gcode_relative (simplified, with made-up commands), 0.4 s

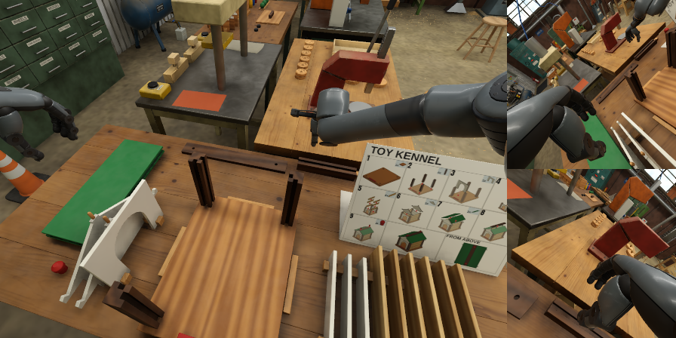R 747 -203 164, 2 0 -100, 97 -25 2, 50, tips 16 14 123, 27 80 125, 6 80 125, -16 80 121. L 475 385 381, 0 0 -100, -91 42 0, 48, tips 17 -14 123, 26 -79 125, 6 -79 124, -15 -79 121. Base. Head 0 49. Camera 128 0 698, 66 0 -75, 0 -100 0

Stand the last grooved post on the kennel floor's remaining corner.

T1 G91 G1 X0.0 Y-0.1 Z-75.1 A0.4 B1.5 C-1.3 S49.8
T2 G91 G1 X0.0 Y0.0 Z0.0 A0.0 B0.0 C0.0 S48.2
